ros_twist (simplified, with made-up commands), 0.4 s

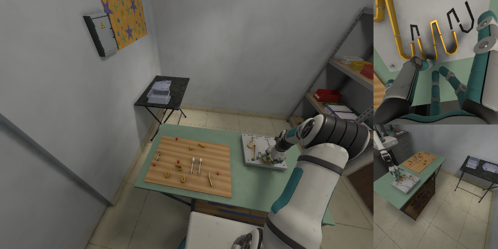R 602 -245 913, 7 -4 -100, -89 -45 -4, 15, tips 0 -16 147, 105 -34 135, 9 12 147, -9 12 146, -105 -34 136. Base. Head 11 44. Camera 24 201 1714, 70 14 -70, 20 -98 0

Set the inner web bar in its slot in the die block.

twist: {linear: {x: -0.101, y: 0.267, z: 0.001}, angular: {x: 0.01, y: 0.04, z: 0.64}}
gripper: {position: 0.030}
thumb: {thumb_x: 0.000, thumb_y: -0.009, thumb_z: 0.001}
index: {index_x: 0.006, index_y: -0.001, index_z: -0.004}
middle: {middle_x: 0.005, middle_y: 0.006, middle_z: 0.001}
ring: {ring_x: -0.005, ring_y: 0.008, ring_z: 0.000}
little: {little_x: -0.006, little_y: -0.002, little_z: -0.003}
cmd_vel: {linear: {x: 0.000, y: 0.000}, angular: {z: 0.000}}
head: {pan: 0.00, tilt: 0.00}
